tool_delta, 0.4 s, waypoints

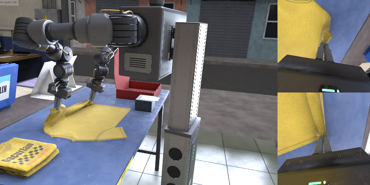R -300 484 1450, -32 94 9, -90 -33 27, 4. L -414 428 1120, -24 97 8, -93 -25 27, 5. Base. Camera 1331, 1 28 96, 100 -4 0

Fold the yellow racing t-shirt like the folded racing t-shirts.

R500491496491500500502 L500480492494501500502 B500500500
